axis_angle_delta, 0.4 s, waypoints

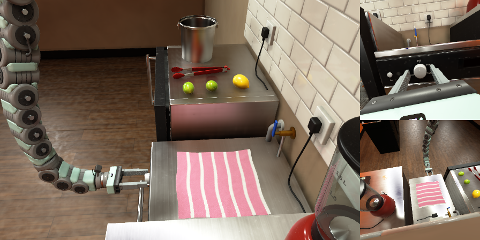R 406 -159 648, 99 -17 0, -17 -98 11, 62. Base. Camera 388 -908 1517, 17 77 -61, 97 -22 -1

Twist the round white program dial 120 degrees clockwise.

position: 0.4 0.0 0.0; rotation: -0.02 -0.08 -1.00 0.2; gripper: 2.2
base: 0.0 0.0 0.0
